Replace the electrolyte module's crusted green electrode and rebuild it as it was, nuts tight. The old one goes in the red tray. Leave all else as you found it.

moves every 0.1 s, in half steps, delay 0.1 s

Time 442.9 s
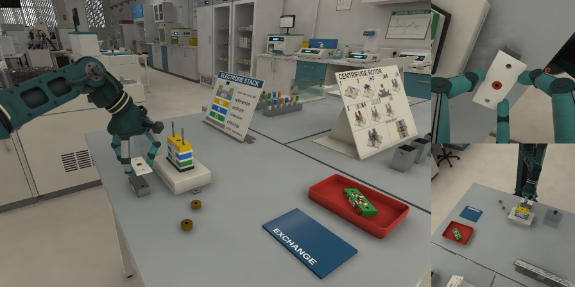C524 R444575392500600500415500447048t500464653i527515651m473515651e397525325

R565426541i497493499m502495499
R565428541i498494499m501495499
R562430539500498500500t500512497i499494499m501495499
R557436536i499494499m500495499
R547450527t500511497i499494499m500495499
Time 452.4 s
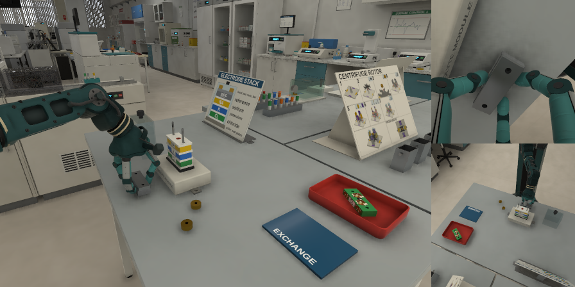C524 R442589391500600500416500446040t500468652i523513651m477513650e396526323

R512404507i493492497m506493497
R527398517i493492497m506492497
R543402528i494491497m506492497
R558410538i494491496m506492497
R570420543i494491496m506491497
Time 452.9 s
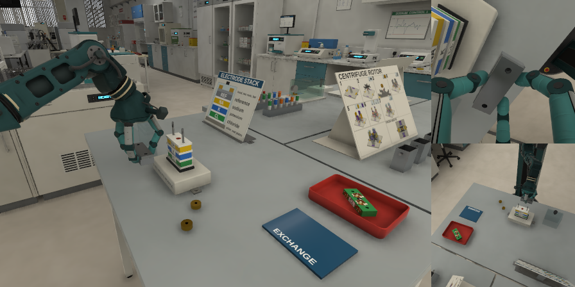C524 R447567394500600500416500446040t500468652i523513651m477513650e400525329

R573428547i494490497m505491497
R570432543i495490497m505491497
R557446534i495490497m505491497
R542464524i495490496m504491497
R522492513t500516495i495490497m504491498
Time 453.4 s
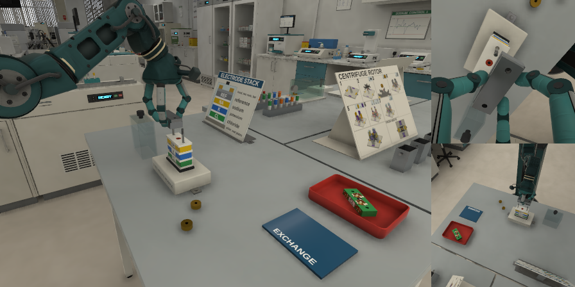C524 R464549405499600500416499446040t500468652i523513651m477513651e414516346

R510514506i495490497m504491498
R501516502t500515495i496490497m504491497
Ri496490497m504490497
Ri496490497m504490497
Ri496490497m503490497
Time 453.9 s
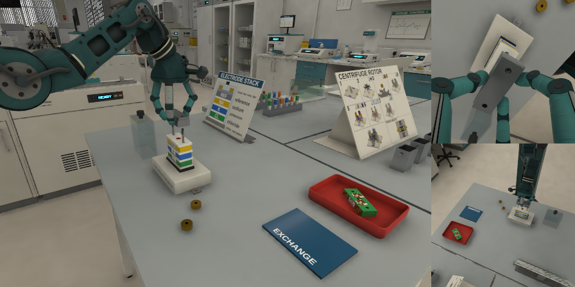C524 R467549407500600500416500446040t500468652i523513651m477513651e416515347

R500500500i496489497m503490497
R501504498501500498500i497489497m503490497
R501508498503500495500i497489497m502490497
R501510498i497489497m502490497
R500512500i497489497m502490498
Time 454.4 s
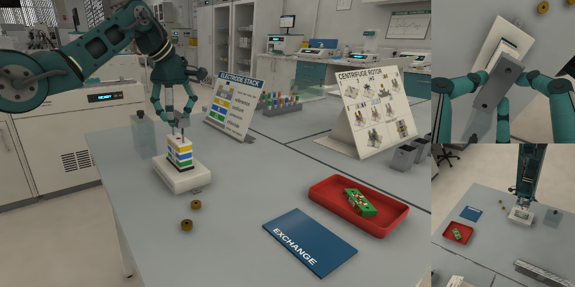C524 R468550406502600501416502446040t500468652i523513651m477513650e415516346

R500512500i497489497m502490498
R500510500t500516494i497489497m502490498
R500506500i497489497m503490498
Ri497489497m503490498
Ri497489497m503490498
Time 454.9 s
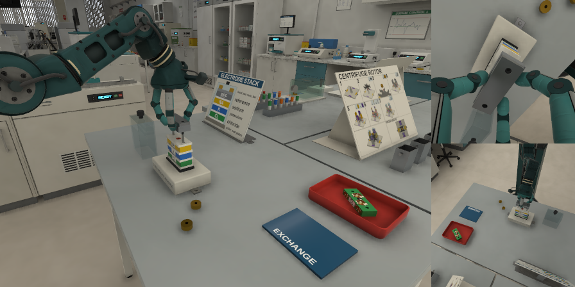C524 R468553407502600501416502446040t500468652i523513651m477513651e415516346

Ri497489497m503490498
R499500498i497489497m503490497
R500508500502500499500i497489497m503490497
R500514500501500498500i497490497m503490497
R499516498i497489497m502490498
R499514498i497489497m502490498
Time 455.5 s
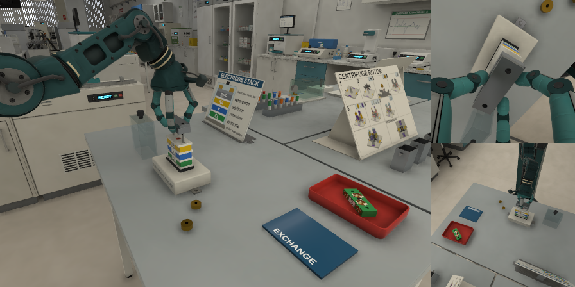C524 R468555407503600502416503446040t500468652i523513651m477513651e414517345

R500510500i497490498m502490498
Ri497490498m502490498
Ri497490498m502490498
Ri497489497m502490498
R500504500i497489497m502490498
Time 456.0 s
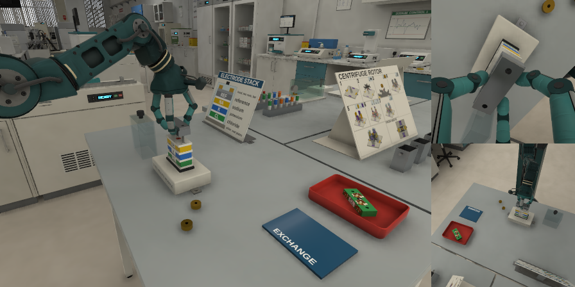C524 R468556406503600502416504446040t500468652i523513651m477513651e414517345

R500498500i497490498m502490498
R500494500i497490498m502490498
R500500500i497490498m502490498
R500506500i496489497m502490498
R499508498i496489497m503490498
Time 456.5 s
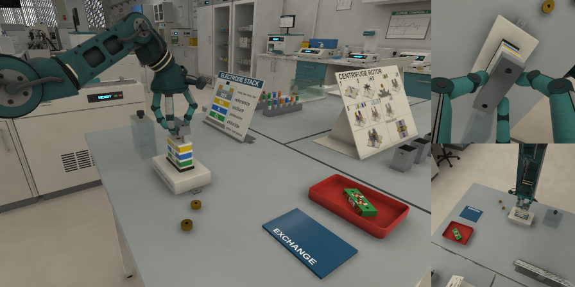C524 R468556407503600502416503446040t500468652i523513651m477513651e414517345

Ri497489497m503490498
Ri497490497m503490497
Ri497490497m503490497
Ri497490497m503490497
R502504501500498500500i497490498m502490498
R505508503i497490498m502490498
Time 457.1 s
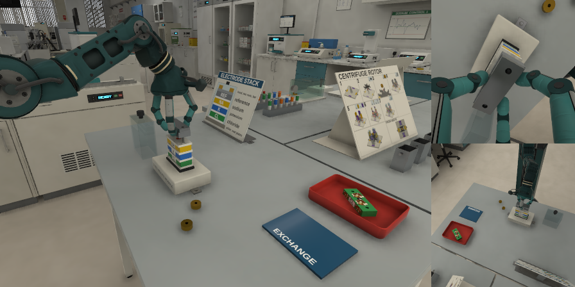C524 R468557407503600502416503446040t500468652i523513650m477513651e414517344

R503506503i497490498m502490498
R503502503i496489497m503490498
R502502501500500500500i496489497m503490498
R500502500i496489497m503490497
R499508498i496490497m503490497
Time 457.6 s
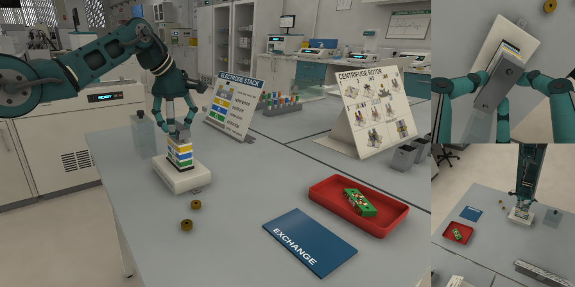C524 R468558407502600501416503446040t500468652i523513651m477513651e414517345

R499514498i497490497m503490497
R500516500i497490498m502490498
R500512500i497490498m502490498
R500508500i497490498m502490498
Ri496490497m503490498
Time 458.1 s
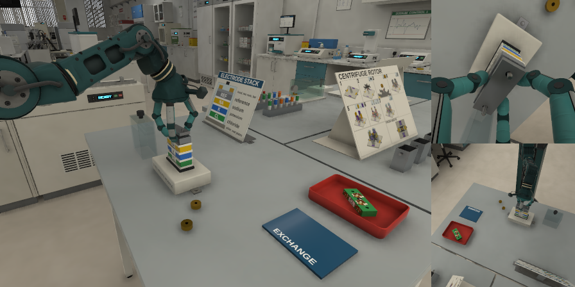C524 R468561407503600502416503446040t500468652i523513651m477513651e413517344

Ri496490497m503490498
Ri497490497m503490498
Rt500512496i496494498m503494498
R500498500500502500500t500504499i499497500m501497500
Rt500499500i501500500m499500500
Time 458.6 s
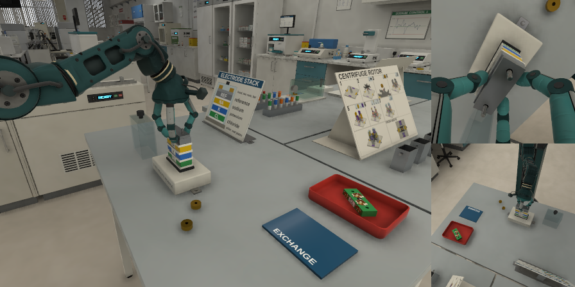C524 R468562407502600502416503446040t500468652i523513651m477513651e413517344

Rt500499500i501501500m499501500
Rt500499500i502501500m498501500
R502498499t500499500i502501500m497502500
R502494499t500495499i507504500m493504500
R500482500t500493500i511506501m489506501
R500468500501498502500t500495500
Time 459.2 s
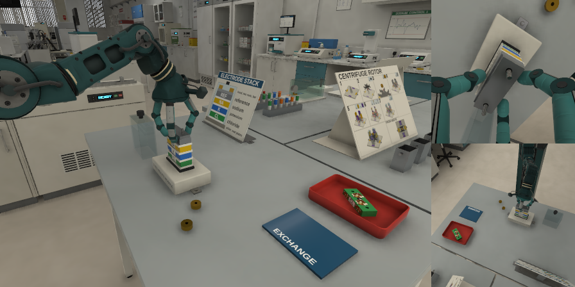C524 R468561406503600502416503446052t500462652i528516651m471516651e413517344

R500448500499498502500i505503501m495503501
R501434498497500503500
R505446488497502503500
R512472474499504502500
R519508456499506502500
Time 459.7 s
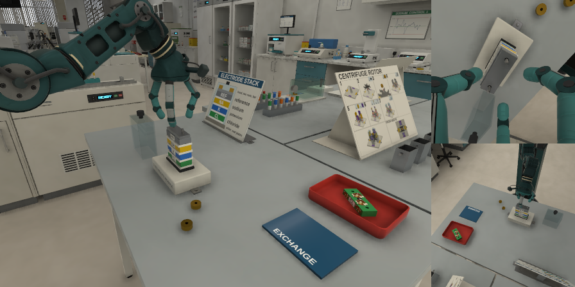C524 R469548405501600500415501447065t500459652i535520652m465520652e416515347

R526536443499508502500
R530554434500510500500
R533560429500510500500
R532564427500510500500
R532564427500512500500
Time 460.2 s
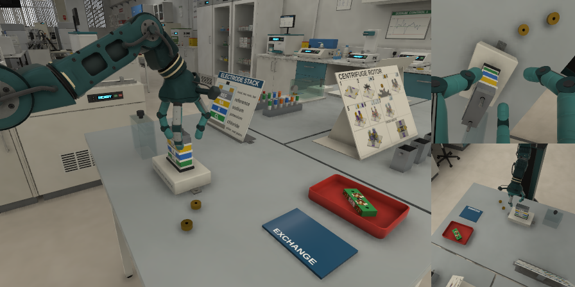C524 R476559389500600500412500453065t500459652i535520652m465520652e415519338

R530564428499512498500
R531564432499510498500
R525566446500508500500
R515564465500506500500
R507556481
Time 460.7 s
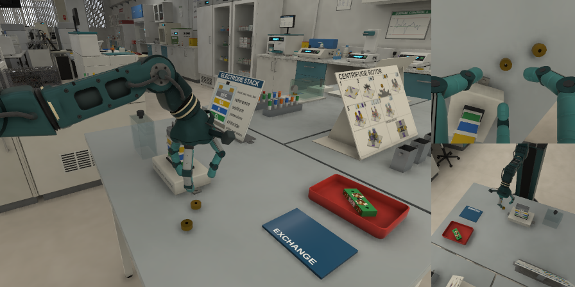C524 R483576372499600500408499462065t500459652i535520652m465520652e413522329

R502542493
R500522500
hold
hold
hold
R498510501t500505500i495497500m505497500
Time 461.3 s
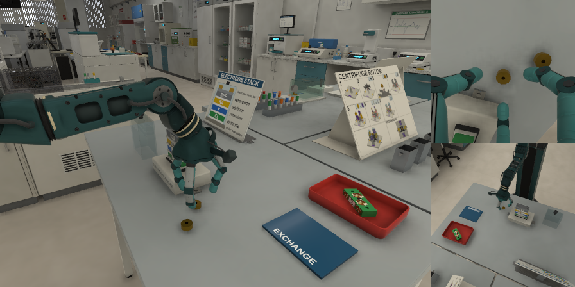C524 R484583371500600500407500462065t500459652i535520652m465520652e413522328

R498518501t500511500i491495500m510495500
R498520501t500512500i490494500m510494500
R501518502t500501500i498499500m502499500
R498516501t500505499i492496498m507496498
R500516500t500504500i497498500m503498500
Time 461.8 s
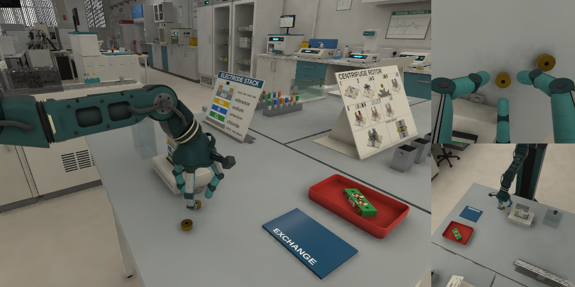C524 R484587371500600500407500462045t500469652i527515652m473515652e413522328

R499518498t500505499i495497499m505497499
R500518500t500500501i500500501m500500501
Rt500502499i497498499m503498499
R500504500t500508498i491495497m509495497
Rt500502500i498499500m502499500
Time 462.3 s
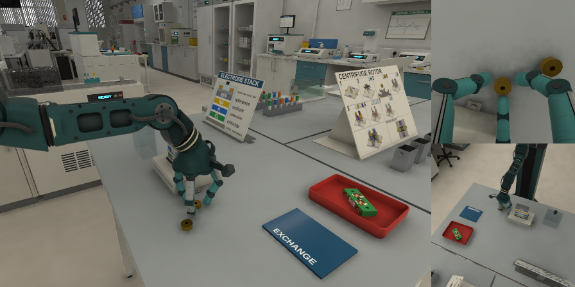C524 R484591371500600500407500462036t500473652i523513652m477513652e413522328

Rt500498502i503502502m497502502
Rt500499501i502501502m498501502
R500500500499500498500t500504500i498499501m502499501
Rt500505500i496498500m504498500
Rt500504500i496498500m504498500
